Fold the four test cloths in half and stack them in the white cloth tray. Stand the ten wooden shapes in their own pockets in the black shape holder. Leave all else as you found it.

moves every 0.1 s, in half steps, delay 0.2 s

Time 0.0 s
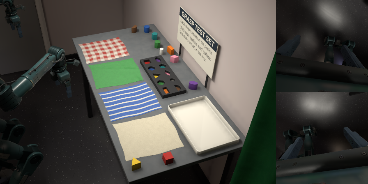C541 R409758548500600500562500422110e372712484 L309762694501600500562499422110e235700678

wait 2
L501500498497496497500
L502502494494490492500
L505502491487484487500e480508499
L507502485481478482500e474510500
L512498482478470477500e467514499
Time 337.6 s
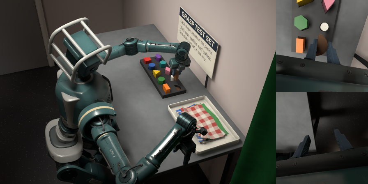C541 R547772460500600500550500414065e495747414 L559785615492596526595500530025e494745623

L501538498
L500532500
L500518500
hold
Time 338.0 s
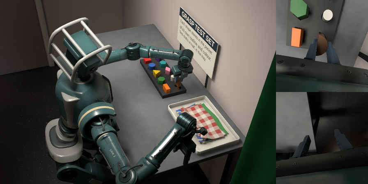C541 R547772461500600500550500414065e495747414 L561793612491596526595500532025e495749622

hold
hold
L502502501
L503504503
L502506501
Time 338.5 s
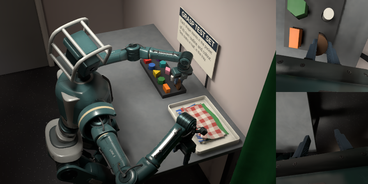C541 R547772461500600500550500414065e495747414 L561795612491596525595500532025e495750622

L502506501
L502504501
L502504501
hold
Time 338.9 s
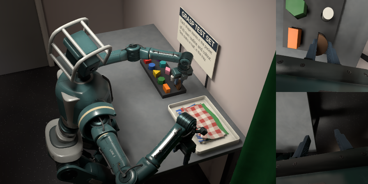C541 R547772461500600500550500414065e495747414 L561796612491596525595500532025e495750621

hold
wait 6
L500502500
L500504500
L500506500
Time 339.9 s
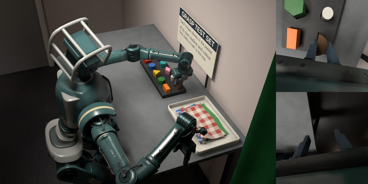C541 R547772461500600500550500414065e495747414 L561796612491596525595500532025e495750621

L500508500
L500508500
L500508500
L500510500
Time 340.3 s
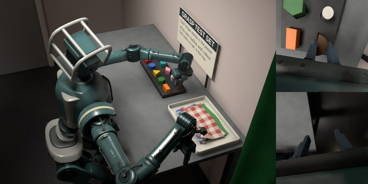C541 R547772461500600500550500414065e495747414 L561797612491596526595500532025e495751621

L500510500
L500510500
L500508500
L500508500e497494503
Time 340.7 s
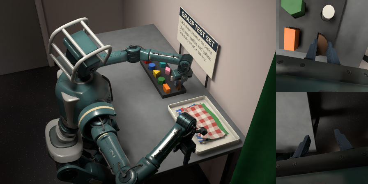C541 R547772461500600500550500414065e495747414 L562799612491596526595500532025e495752621

L500508500e499496502
L500508500
L500508500500498500500
hold
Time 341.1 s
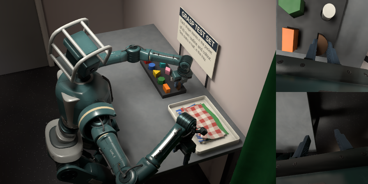C541 R547772460500600500550500414065e495748414 L562801612491596526595500532025e495752622

hold
L500504500
L500502500500500500515
hold
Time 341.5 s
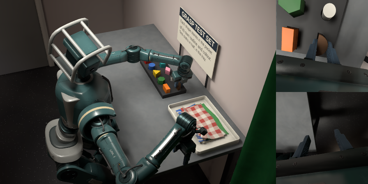C541 R547772460500600500550500414065e495748414 L562801612491596526594500533025e495752621

L500500500
hold
hold
hold
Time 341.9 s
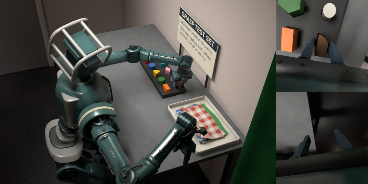C541 R547772461500600500550500414065e495748414 L562801612491596526594500533040e495752622

L500488500
L500474500
L500458500
R500500500500500500503 L500448500500500500503
L496442502500504500500
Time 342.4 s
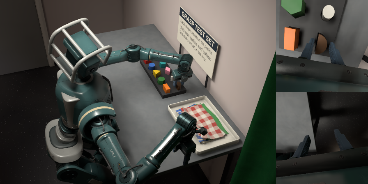C541 R547772461500600500550500414065e495748414 L561796612491596526594500533040e495750621

R500500500500500500503 L486442504499508502508
L466450513497518500500e472472552
R500500500500500500505 L445460522497530497507e455466582
L430472528497536497500e438462594
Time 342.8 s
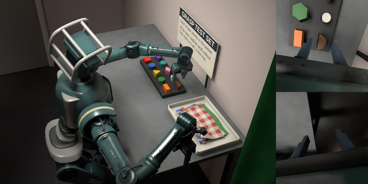C541 R547772460500600500550500414071e495748414 L558785613493596525596500526051e492744626

R500500500500500500505 L426480527497540500508e432464586
L424486526497540500500e432474576
R500500500500500500505 L423486527496540502507e429486571
L425486529496540502500
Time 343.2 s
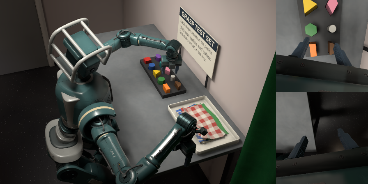C541 R547772460500600500550500414081e495748414 L544780619501597525600499500066e479737644

R500500500500500500505 L426484527497540500507
L427484526497540500500
R500500500500500500505 L426484527497540500508
L426484527497538500500
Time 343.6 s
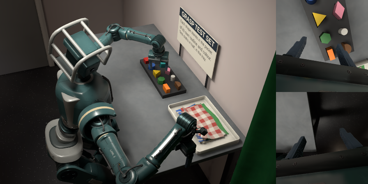C541 R547772460500600501550501414091e495748414 L528777625508597522596498471080e464737657

R500500500500500500504 L424484526497538500507
L424484526496540502500
R500500500500500500505 L427484526496540502508
L427484526497540500500
